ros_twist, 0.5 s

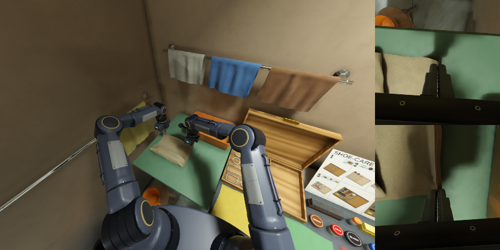R 535 121 44, 1 0 -100, 96 -26 1, 2. L 595 342 44, 1 0 -100, 96 -26 1, 2. Base. Head 15 45. Camera 53 23 734, 68 18 -71, 26 -97 0

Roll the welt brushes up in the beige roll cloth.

right_twist: {linear: {x: -0.081, y: 0.022, z: 0.081}, angular: {x: -0.03, y: -0.13, z: 0.00}}
right_gripper: {position: 0.004}
left_twist: {linear: {x: -0.079, y: 0.021, z: 0.082}, angular: {x: -0.03, y: -0.12, z: 0.00}}
left_gripper: {position: 0.003}
cmd_vel: {linear: {x: 0.000, y: 0.000}, angular: {z: 0.000}}
head: {pan: 0.00, tilt: 0.00}
